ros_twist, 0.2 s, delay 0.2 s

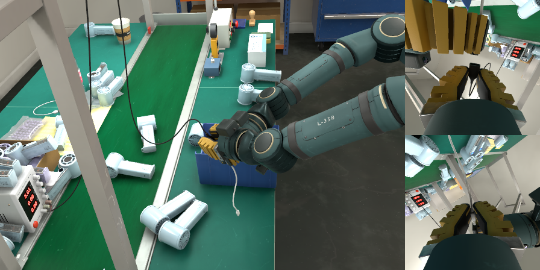R 738 -102 991, 54 80 -25, -72 60 36, 3. L 768 -95 1052, 72 -60 -35, 55 80 -24, 14. Camera 639 628 1629, 16 -78 -61, -99 -14 -8

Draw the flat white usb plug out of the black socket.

right_twist: {linear: {x: -0.047, y: -0.119, z: 0.134}, angular: {x: -0.28, y: 0.20, z: -0.36}}
right_gripper: {position: 0.000}
left_twist: {linear: {x: 0.092, y: -0.003, z: -0.113}, angular: {x: 0.09, y: 0.24, z: 0.38}}
left_gripper: {position: 0.007}
